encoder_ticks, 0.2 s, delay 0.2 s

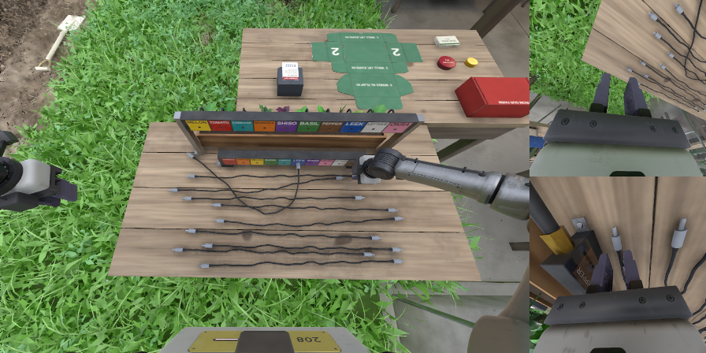R joints 80 57 -119 100 64 -48 148, 492 -362 56, 21 -1 -98, -98 3 -21, 20. L joints 106 94 -99 128 93 -96 55, 330 450 333, 0 0 -100, 34 -94 0, 25. Torso joints 416. Base. Head 0 69. Camera 216 0 739, 36 0 -93, 0 -100 0
2956,2699,697,3181,2773,1507,3730,20,3255,3116,917,3510,3112,957,2672,25,416,0,0,2048,2048,2831

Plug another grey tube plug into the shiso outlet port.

2902,2660,706,3108,2765,1546,3736,20,3255,3116,917,3510,3112,957,2673,25,416,0,0,2048,2048,2830
